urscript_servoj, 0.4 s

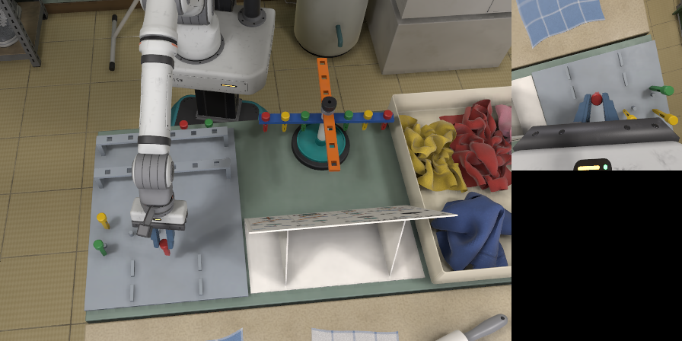R joints -5 39 80 -1 46 2, 741 60 118, 27 1 -96, 6 -100 1, 21. Torso joints 470. Camera 1157 313 1208, -50 -6 -87, -13 99 1
servoj([-0.0929, 0.6787, 1.3923, -0.0194, 0.7994, 0.0435])
rq_move(207)
set_torso([0.470])

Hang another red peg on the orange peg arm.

servoj([-0.1993, 0.4722, 1.6721, -0.0581, 0.7347, 0.1627])
rq_move(255)
